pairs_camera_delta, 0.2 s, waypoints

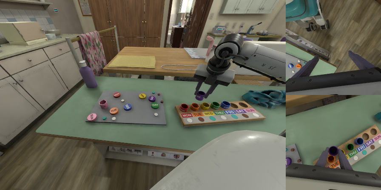R 315 -6 513, 16 57 81, 83 36 -42, 39. L -392 112 145, 0 77 64, -85 34 -40, 128. Head -32 40. Camera 1362, 0 -77 -64

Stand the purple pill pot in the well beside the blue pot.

R: position x=+54 y=+2 z=-3 rotation rx=+0.0 ry=+5.0 rz=+4.2 grip=-3 | L: position x=+0 y=+0 z=+0 rotation rx=+0.0 ry=-0.1 rz=+0.0 | head pan=+0.2 tilt=+0.1
